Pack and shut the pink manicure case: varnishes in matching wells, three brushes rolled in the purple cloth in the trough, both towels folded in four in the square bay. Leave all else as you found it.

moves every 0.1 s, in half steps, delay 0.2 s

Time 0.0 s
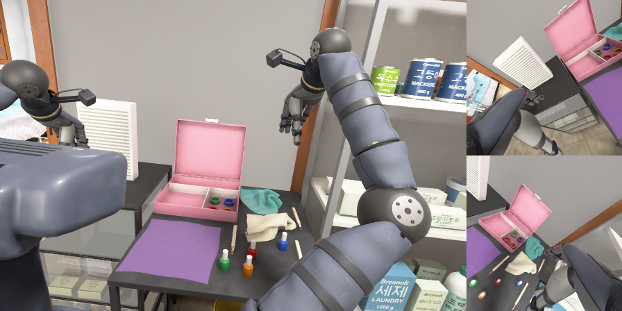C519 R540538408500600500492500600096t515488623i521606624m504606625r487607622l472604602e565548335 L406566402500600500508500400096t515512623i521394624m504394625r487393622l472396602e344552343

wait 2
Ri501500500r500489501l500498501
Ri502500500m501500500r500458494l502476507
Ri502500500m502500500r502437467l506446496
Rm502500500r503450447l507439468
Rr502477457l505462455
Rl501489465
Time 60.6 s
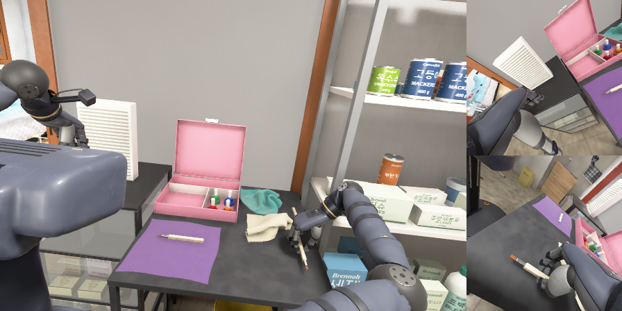C519 R565627414500600500400500507007t515534624i524557625m507557625r490542556l478541551e582590340 L406566402500600500508500400096t515512623i521394624m504394625r487393622l472396602e344552343

R441482503500518500500e506492484
R428490502500526500500
R423494503500532500500
R425500501500536500500
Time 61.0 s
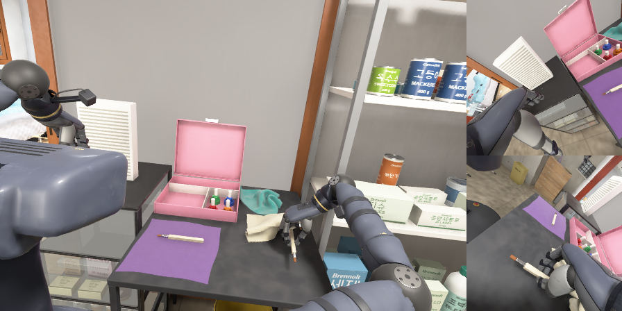C519 R553623415500600500402500520007t515534624i524556625m507557625r490542556l478541551e583588337 L406565402500600500508500400096t515512623i521394624m504394625r487393622l472396602e344552343

R427502500501536502500
R428500499501536502500
R430500501500538500500
R428502502500538500500
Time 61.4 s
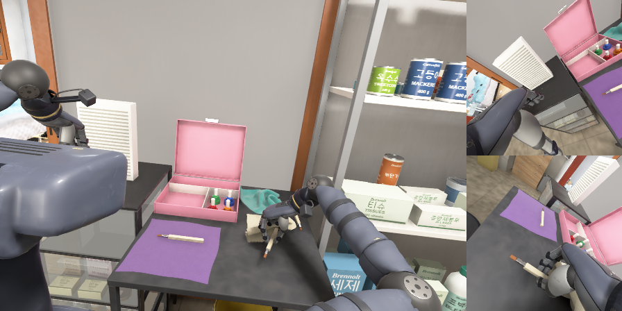C519 R537623415500600500411500545007t515534624i524556625m507557625r490542556l478541551e584590334 L406566402500600500508500400096t515512623i521394624m504394625r487393622l472396602e343552343

R428502502501536502500
R430500501501536502500e494484509
R430500501500536500500e490476517
R427500500500536500500e486472525
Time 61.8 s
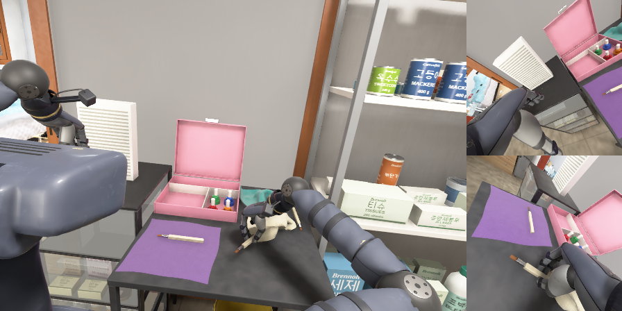C519 R522623416500600500426500568007t515534624i524556625m507557625r490542556l478541551e583588335 L406566402500600500508500400096t515512623i521394624m504394625r487393622l472396602e344552343

R427502500501536502500
R430502501501536502500
R430502501500538500500
R428502502500538500500
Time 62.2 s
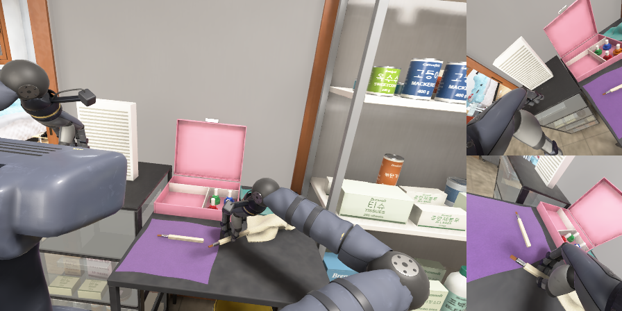C519 R506623416500600500447500585007t515534624i524556625m507557625r490542556l478541551e579582342 L406566402500600500508500400096t515512623i521394624m504394625r487393622l472396602e344552343

R428502502500536500500
R428502502498536501500e444454556
R428500502501538502500
R428500502500538500500
